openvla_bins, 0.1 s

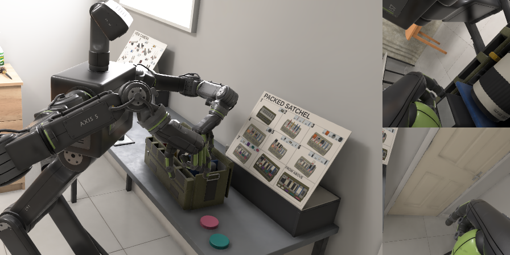R -5 106 927, 5 93 37, 100 -3 -8, 41, tips 15 8 124, 15 85 126, 6 44 74, -10 41 66, -22 39 59. L 37 87 1468, 2 98 17, 87 -10 47, 36, tips 15 -11 124, 16 -80 126, 6 -45 63, -10 -43 56, -22 -42 51. Base. Camera 814, 12 -92 -38

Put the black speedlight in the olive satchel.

128 128 128 128 128 128 111 128 128 128 128 128 128 128 128 128 128 128 128 128 128 128 127 131 129 130 128 129 57 128 128 128 128 128 128 128 128 128 128 128 128 128 128 128 128 128 128
